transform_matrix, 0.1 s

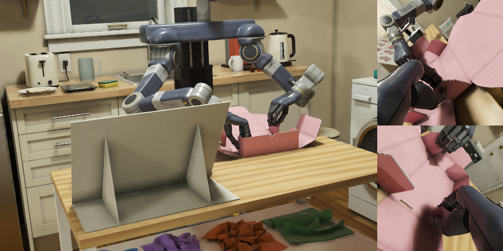R 525 -109 33, 15 11 -98, 1 99 11, 0, tips 17 42 123, 21 54 126, 5 51 125, -12 49 120, -27 47 109. L 427 114 63, -1 -21 -98, 5 98 -21, 0, tips 17 -45 122, 21 -58 123, 5 -59 121, -12 -93 121, -26 -88 108. Base. Camera 1920 -873 494, -90 37 -23, 39 92 -5
right matrix: -0.989 0.008 0.150 0.525 0.024 0.994 0.105 -0.109 -0.148 0.108 -0.983 0.033; gripper: 0.000; thumb: 0.017 0.042 0.123; index: 0.021 0.054 0.126; middle: 0.005 0.051 0.125; ring: -0.012 0.049 0.120; little: -0.027 0.047 0.109
left matrix: -0.998 0.054 -0.010 0.427 0.055 0.976 -0.210 0.114 -0.001 -0.210 -0.978 0.063; gripper: 0.000; thumb: 0.017 -0.045 0.122; index: 0.021 -0.058 0.123; middle: 0.005 -0.059 0.121; ring: -0.012 -0.093 0.121; little: -0.026 -0.088 0.108
base: 0.000 0.000 0.000

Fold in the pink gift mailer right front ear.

right matrix: -0.989 0.012 0.145 0.526 0.027 0.994 0.102 -0.111 -0.143 0.104 -0.984 0.029; thumb: 0.016 0.076 0.104; index: 0.019 0.026 0.111; middle: 0.005 0.038 0.117; ring: -0.012 0.047 0.120; little: -0.027 0.047 0.108
left matrix: -0.997 0.055 -0.050 0.440 0.064 0.976 -0.210 0.113 0.037 -0.212 -0.976 0.062; thumb: 0.018 -0.057 0.116; index: 0.021 -0.052 0.121; middle: 0.005 -0.054 0.118; ring: -0.012 -0.093 0.122; little: -0.026 -0.089 0.108
